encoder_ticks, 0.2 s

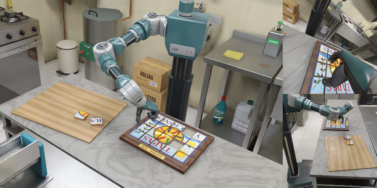R joints 73 28 -82 77 112 -92 -97, 492 -35 77, 0 -1 -100, -82 57 0, 62, tips 15 8 125, 24 85 126, 7 85 125, -10 41 66, -22 39 60. Torso joints 764. Base. Camera 1572 274 897, -82 -26 -52, -34 94 6
2880,2364,1117,2924,3320,1007,945,62,15,8,125,24,85,126,7,85,125,-10,41,66,-22,39,60,764,0,0,2048

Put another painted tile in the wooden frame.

2865,2457,1142,2944,3323,1004,937,62,15,8,125,24,86,126,7,85,125,-10,41,65,-21,39,60,764,0,0,2048
